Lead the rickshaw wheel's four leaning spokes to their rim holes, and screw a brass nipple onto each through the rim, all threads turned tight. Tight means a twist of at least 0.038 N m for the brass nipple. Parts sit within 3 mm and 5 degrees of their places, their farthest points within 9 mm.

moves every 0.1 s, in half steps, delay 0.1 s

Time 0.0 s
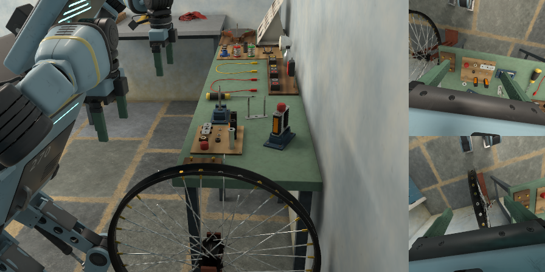C528 R442594452501600500518500598110e425553378 L463587540500600500518500598110e417538602

hold
B501502500
B504506500
B507512500
B511518500
B514524500
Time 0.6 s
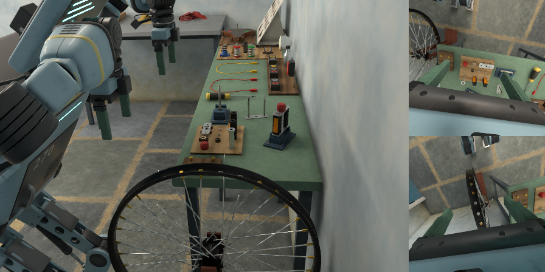C528 R445594455501600500518500598110e427553380 L466587543501600501518499598110e419538604

B516528500
B518531499
B520534499
B521535500
B520535500
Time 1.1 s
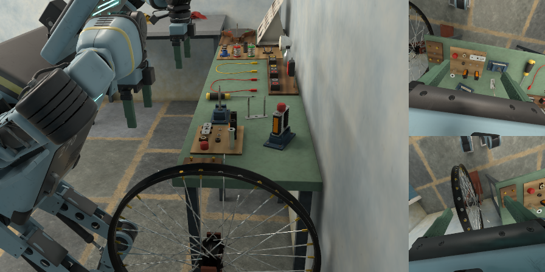C528 R457594470501600500518500598110e438553394 L478587558501600500518499598110e431538618

B520534500
B519532500
B517529500
B514525499
B512520500
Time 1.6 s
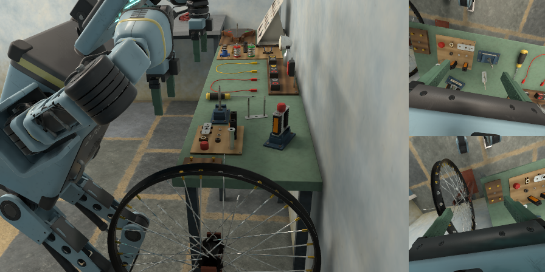C528 R471594485501600500518500598110e452553410 L492587573500600500518500598110e444538634

B509515500
B505509500
hold
hold
hold
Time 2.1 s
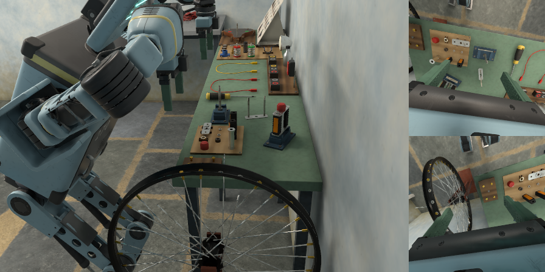C528 R475594490501600500518500598110e457553416 L496587578500600500518500598110e450538640

hold
hold
hold
hold
hold
E489498
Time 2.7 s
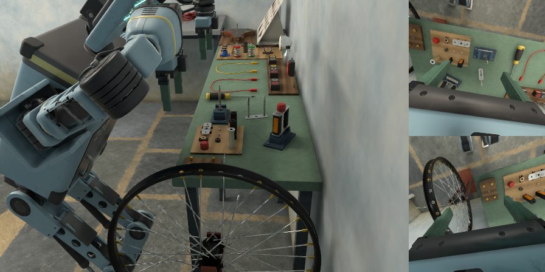C528 R474594490501600500518500598110e457553416 L496587578500600500518500598110e450538640

E463492
E429485
E397478
E377474
E373474
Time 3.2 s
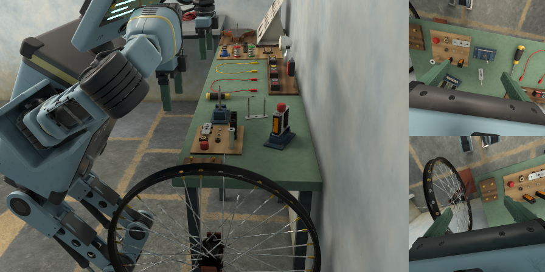C528 R474594490501600500518500598110e457553416 L496587578500600500518500598110e450538640

E386476
E414482
E450489
hold
hold
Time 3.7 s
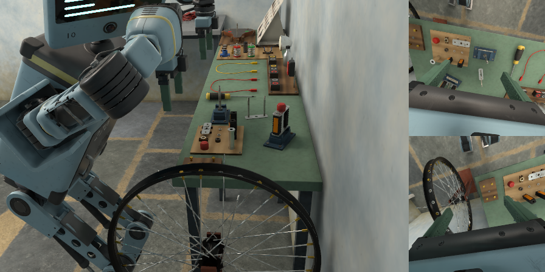C528 R474594490501600500518500598110e457553416 L496587578500600500518500598110e450538640

hold
hold
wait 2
R502504490500504497460
R504508476498510496460
R507516456497520490460
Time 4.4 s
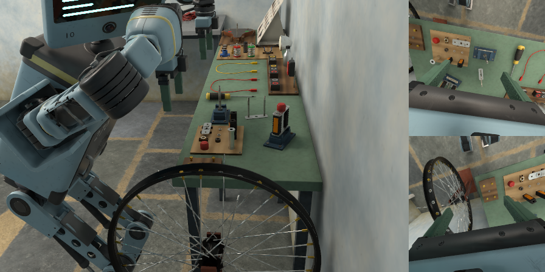C528 R475594489502600500519500598103e456554415 L496587578500600500518500598110e450538640

R509524435496530485460
R513534412495540479460e445516432
R518540395494546474460e434524424
R517542385496550470460e426538421
R518542381501552471469e418548422
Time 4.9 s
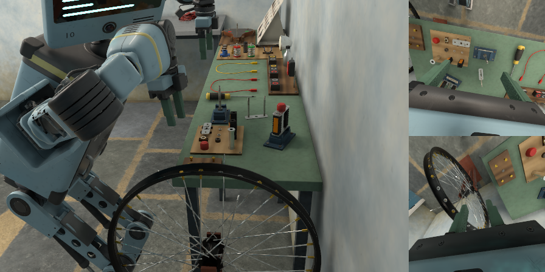C528 R478601470516598494547498588031e445558400 L496587578500600500518500598110e450538640

R517540382510554473500e403558422
R511536388521556473500
R501526398544560479500
R495516406564562486500
R492510411573564493500
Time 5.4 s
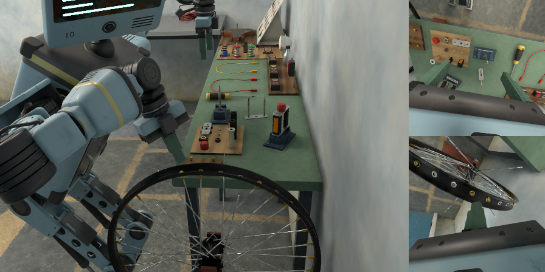C528 R481611439536593497582470550000e416576380 L496587578500600500518500598110e450538640

R491508415577562498500
R489514426572552502500
R482524436558540504500
R473546452538526505500e424538515
R467568464522514503500e433534519
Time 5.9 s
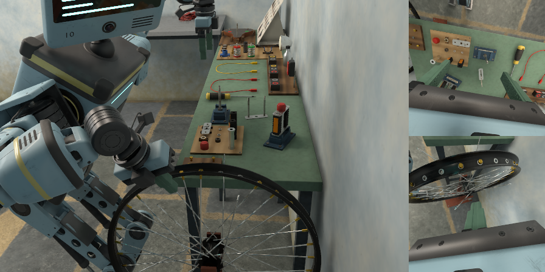C528 R478615417545582535589460479000e382592377 L496587578500600500518500598110e450538640

R469580481509506501500e444526517
R479578495e462512512
R497572515500500500500e492502504
R514558532502500501500e518498495
R519536545506500499500
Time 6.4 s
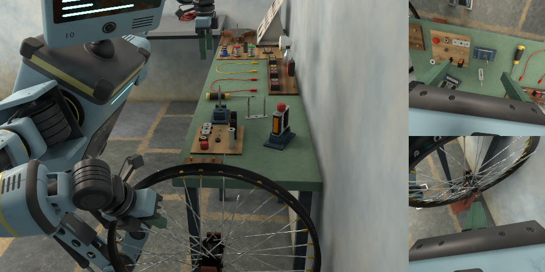C528 R472635414547579541588464469000e370598381 L496587578500600500518500598110e450538640

R515516552510500500500
R507500559513500499500
R502492563517500497500
R501492557517500497500
R503494548514500498500
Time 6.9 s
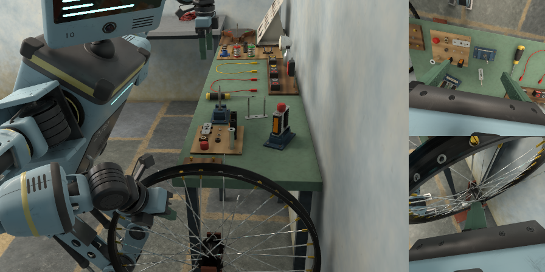C528 R475639428547574548588467465000e375597379 L496587578500600500518500598110e450538640

R504496542511500498500
R504498537510500500500
R503500531508500499500
R503500524507500500500
R499496504503500500500
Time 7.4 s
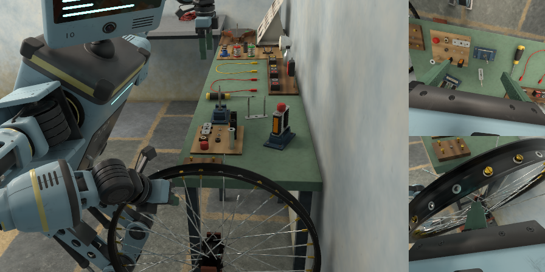C528 R476638439548568556587469462000e379596378 L496587578500600500518500598110e450538640

R495492489497498500500
R494486467492498501500
R498480447489498502500
R518480439488496506500
R541480438488494511500
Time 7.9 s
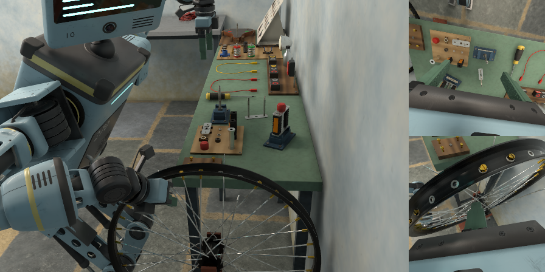C528 R476635434547570554588469464000e376596379 L496587578500600500518500598110e450538640

R564476437487490515500
R576474434486490517500
R574480444486492512500
R564488462490494508500e578472501 Le499500502
R549494479495498504500
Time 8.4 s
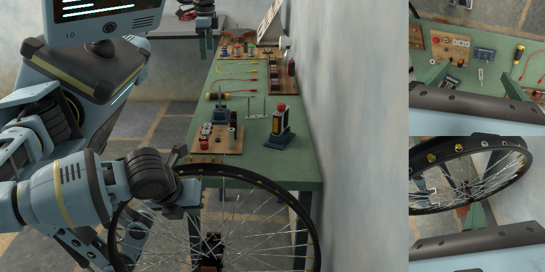C528 R492630417534581548594476474000e397590376 L496587578500600500518500598110e450538640

R536496491
R531504497
R536508501
R541522514
R543536530503500500500
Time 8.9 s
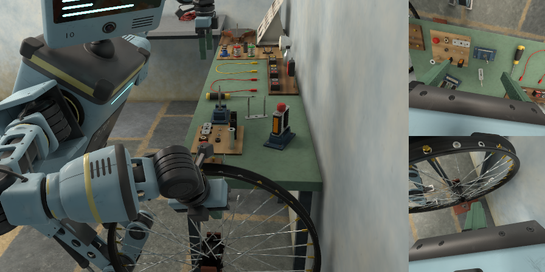C528 R503630414532583546594478475000e409587377 L496587578500600500518500598110e450538640

R534538541506500499500
R523532551508500499500
R513516558511500498500
R509502560513500499500e516496502
R508496552511500498500
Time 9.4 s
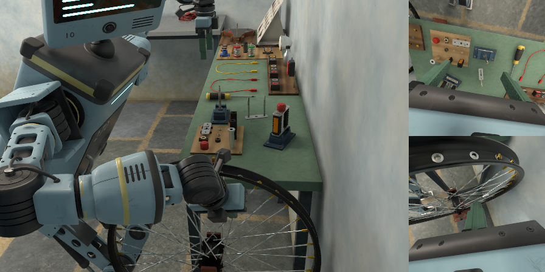C528 R511638426532580551594479474000e418588379 L496587578500600500518500598110e450538640

R506498543508500499500
R504500532508500499500
R503500524
R501500513503500500500
R500500510503500500500
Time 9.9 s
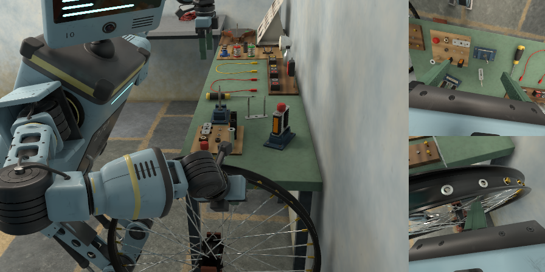C528 R512637436533575557594480472000e421588379 L496587578500600500518500598110e450538640

R500500510
hold
hold
R497496500499498502500
R494490488497498500500
R491480467494500501500
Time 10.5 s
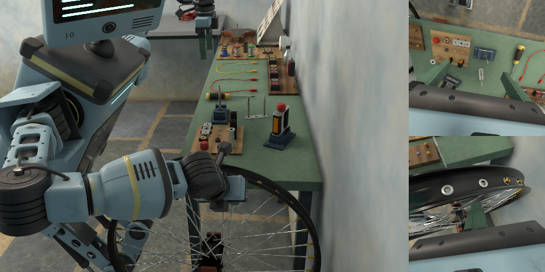C528 R512637436533575557594480472000e421588379 L496587578500600500518499598110e450538640

R486468454493500500500
R485444462
R485426480497500500500
R485420494490500503500e492470501
R487428505482498505500
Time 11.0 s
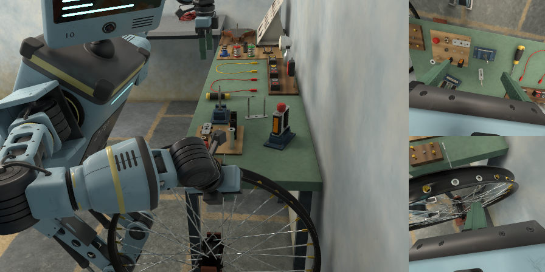C528 R509625428533577554594479473000e415586378 L496587578500600500518500598110e450538640

R492448519468498507500
R496468527457498509500
R500482532449498510500
R504490532446500511500
R505492535446500511500
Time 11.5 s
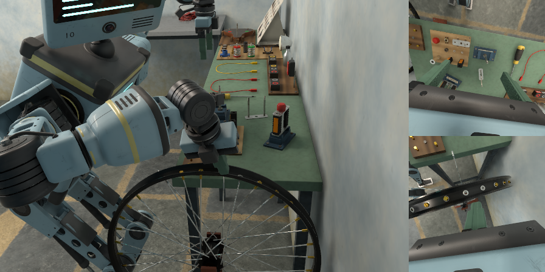C528 R507612432527593527596478481000e424574382 L496587578500600500518499598110e450538640

R504494539448500512500
R504496557449500513500
R507498576451500514500
R509502595452502515500
R510508607454502517500
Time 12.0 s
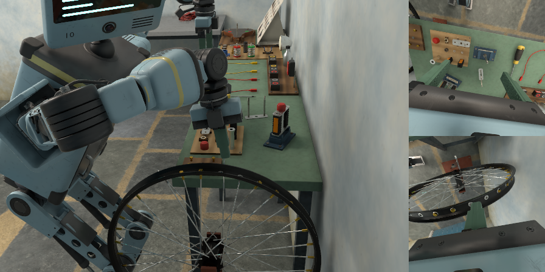C528 R508611446516597480598482491000e446559401 L496587578500600501518499598110e450538640

R506520602462502515500e583472639
R503532590472502512500e563490623
R494552571483502507500e547512589
R488576555490500503500
R489580526
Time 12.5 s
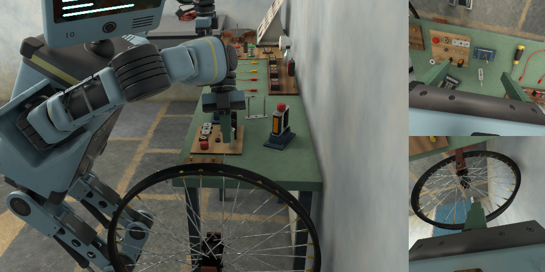C528 R509618472504587450599491493000e467555434 L496587578500600500518499598110e450538640

R490576503
R494564477
R498550457500500500500
R498526444496500499500
R495502441492500501500
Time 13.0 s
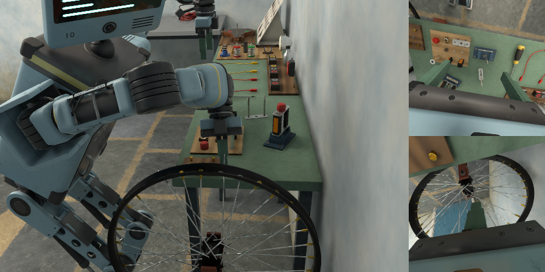C528 R507637470504586449599491493000e471563433 L496587578500600500518500598110e450538640

R493488437489500502500e482486470
R492486438489500502500e481484472
R494490447490500500500e482488473
R495494455492500501500e488494482
R496496461492500501500
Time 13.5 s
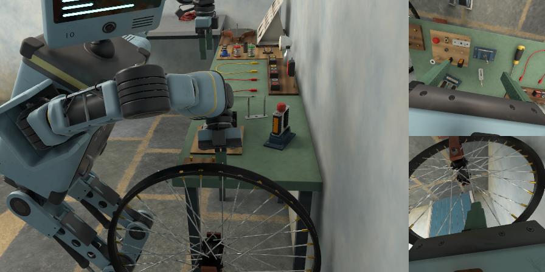C528 R505636454503581441599492494000e467561425 L496587578500600500518500598110e450538640

R496498463492500501500
R496500468493500500500
R496500475494500501500
R498500486
hold
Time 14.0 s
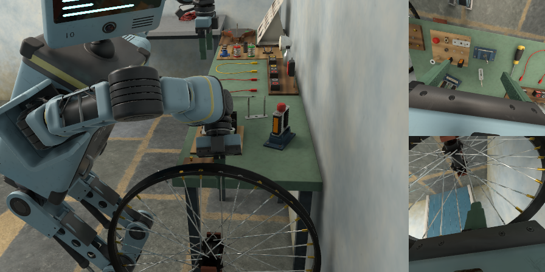C528 R504635445503577436600492495000e464561421 L496587578500600500518500598110e450538640

hold
hold
R501496506501500498500
R502492518503500500500
R500486542506502502500
R495486560507504505500
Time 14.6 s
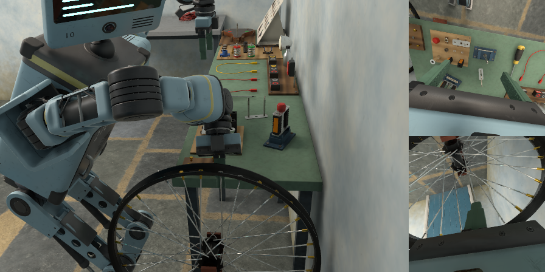C528 R504634446503577437600492495000e465560421 L496587578500600500518500598110e450538640

R482494571505510513500
R468504573504518522500
R454512580504524530500e530510568
R446514584504526532500e526502577
R442510569503520527500e516504553
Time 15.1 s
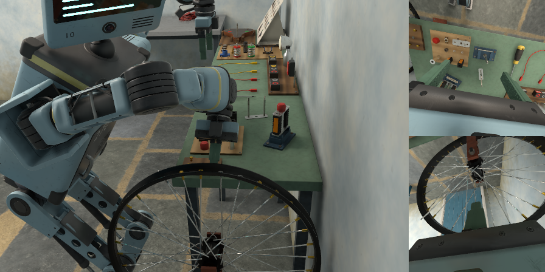C528 R498634465483579441598508482000e471562435 L496587578500600500518499598110e450538640

R444506549503512520500
R456502525503506510500
R469500510
R470502501500502500500
R463508496
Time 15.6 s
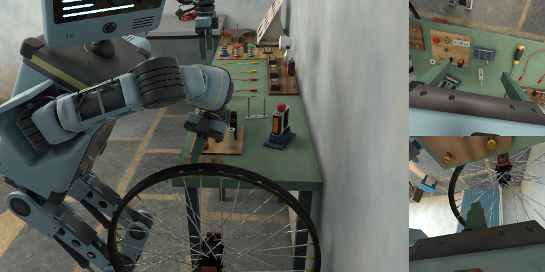C528 R485635476465577446593523472000e473563442 L496587578500600500518500598110e450538640

R458520483497500500500
R457532467
R462536454494500501500
R472530446489500502500e494504474
R480514442484500501500e492496480
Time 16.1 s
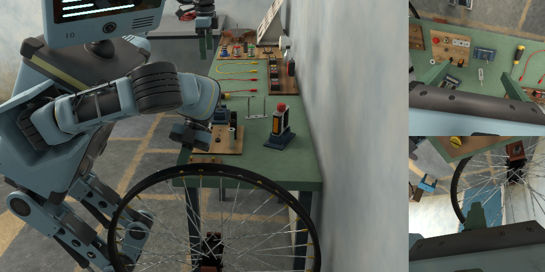C528 R474641470465575444593522471000e472564436 L496587578500600500518500598110e450538640

R485498441482500502500e491492481
R488494445483500503500e492494484
R492496453486500502500
R494498459486500502500
R498498462487500501500
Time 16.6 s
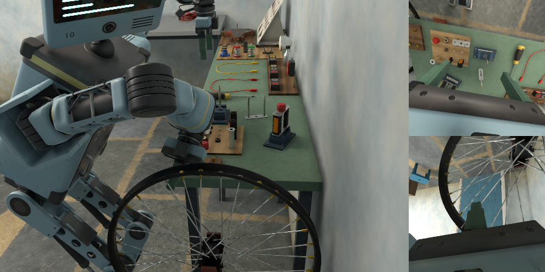C528 R470643455463566434593520468000e470563431 L496587578500600500518500598110e450538640

R497500469490500500500
R497500476492500501500
R498500486
hold
hold
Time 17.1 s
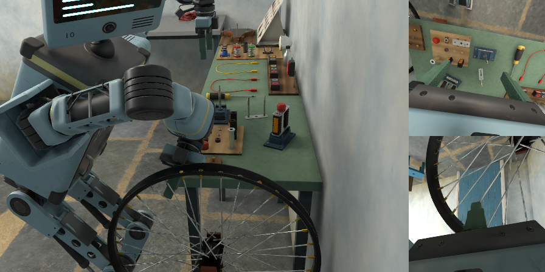C528 R469642448463559429593518466000e469563429 L496587578500600500518500598110e450538640

R502498511503500500500
R504494522506500499500
R510490541508500499500
R517486556514500498522
R527488566522498493500e503490520
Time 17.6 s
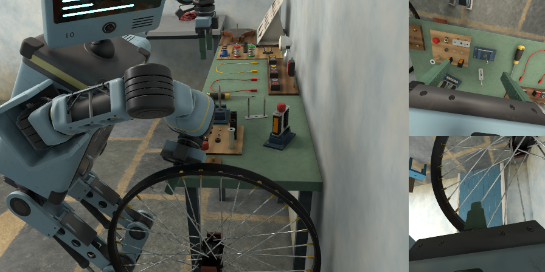C528 R470641452463562431593518467000e470563430 L496587578500600500518500598110e450538640

R535492569528496488500e500486514
R539496569532496486500
R542498566533496484500
R542498566533496484500
R542498566533496484500
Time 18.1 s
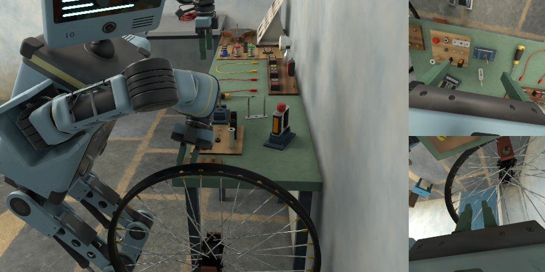C528 R478639469471579446595517474022e470561434 L496587578500600500518500598110e450538640

R542496566533494484500
R542496566533494484500e500500500
R542496566533496484500
R543496567532496483500
R542494566530496485500
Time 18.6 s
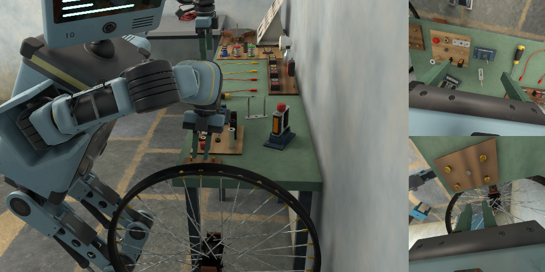C528 R491638489487596475598509483022e471562434 L496587578500600500518500598110e450538640

R537496563530496485500
R529508550525496488500
R520518534517496493500
R512524518511498495500
R504522505504500498500
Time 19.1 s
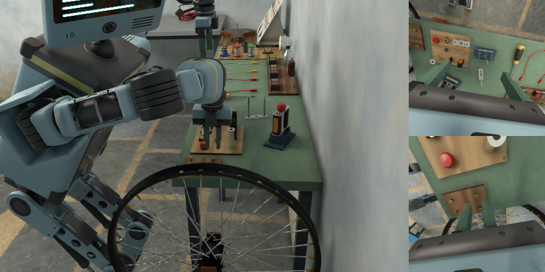C528 R500639504499600498599501488022e473567434 L496587578500600500518500598110e450538640

R500514500
hold
hold
hold
R498508499
R498516499e500498503
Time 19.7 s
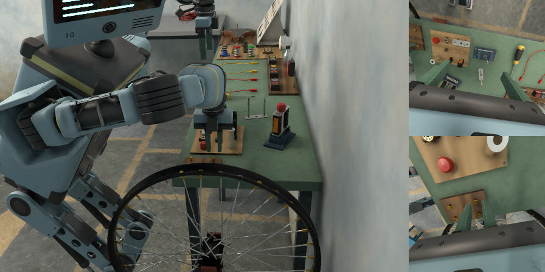C528 R500642505500600500599500488022e473569434 L496587578500600500518500598110e450538640

R498524499e502502504
R497526500e503508502
R497526498e504516498
R498518499
R498510499
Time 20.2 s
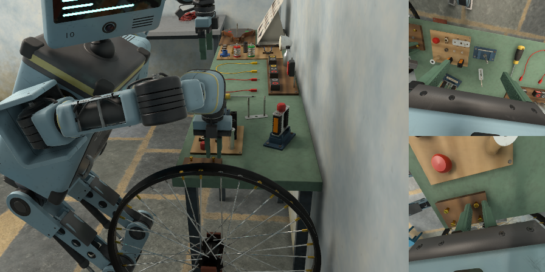C528 R499648504500600500599500489022e474571435 L496587578500600500518500598110e450538640

hold
hold
R500500500500500500478
hold
hold
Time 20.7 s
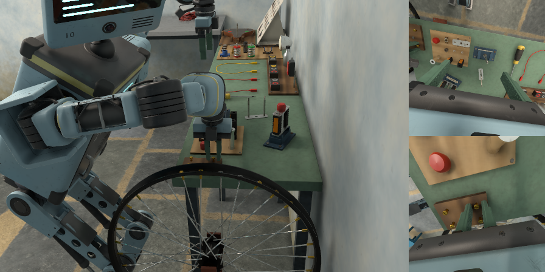C528 R499649504500600500599500488021e474571434 L496587578500600500518500598110e450538640

hold
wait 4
R500498500
R500492500
R500482500
R500472500
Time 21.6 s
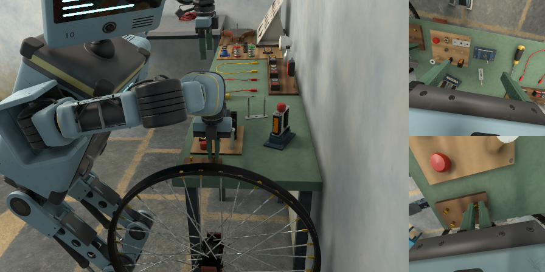C528 R499648504500600500599500488009e474571434 L496587578500600500518500598110e450538640

R499464502
R500468500
R500474500
hold
R500496500
